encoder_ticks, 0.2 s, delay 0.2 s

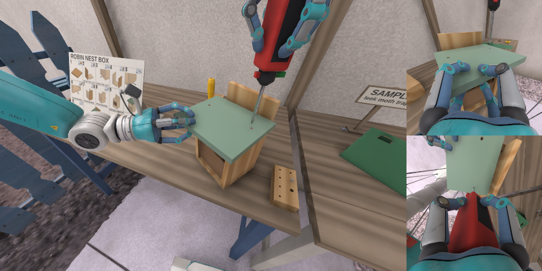R joints 90 32 -70 97 -85 92 -25, 414 -37 1210, -1 3 -100, 31 -95 -3, 34, tips 0 -24 122, 22 0 122, 0 23 122, -26 0 122. L joints 52 54 -101 99 -120 -41 -48, 411 103 1046, 36 -93 -1, -66 -26 70, 17, tips 0 18 122, 19 0 122, 0 -13 123, -13 0 122. Torso joints 643. Base. Head 12 42. Camera 158 18 1244, 73 16 -67, 21 -98 0
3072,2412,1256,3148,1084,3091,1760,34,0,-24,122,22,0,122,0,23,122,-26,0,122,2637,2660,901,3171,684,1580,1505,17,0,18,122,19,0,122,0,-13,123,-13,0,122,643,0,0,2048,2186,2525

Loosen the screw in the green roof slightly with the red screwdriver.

3068,2414,1254,3154,1081,3088,1764,19,0,15,91,-25,0,74,3,-25,73,24,0,72,2638,2657,899,3167,679,1573,1511,2,0,-17,92,-27,-1,68,0,31,63,30,-1,64,643,0,0,2048,2186,2524
